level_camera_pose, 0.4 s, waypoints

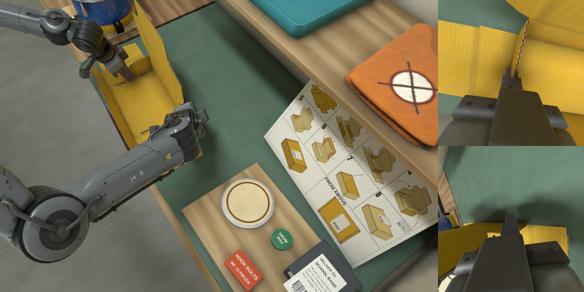R -70 778 541, 8 77 63, 41 56 -72, 0. L -300 819 741, 30 94 17, 50 0 -86, 2. Base. Camera 1638, 0 87 50, 100 1 0
R482695385508577563541556428000 L425705435530594517550500414002 B500500500

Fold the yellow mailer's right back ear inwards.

R469697382520581555545543421000 L425707435529594517551500414000
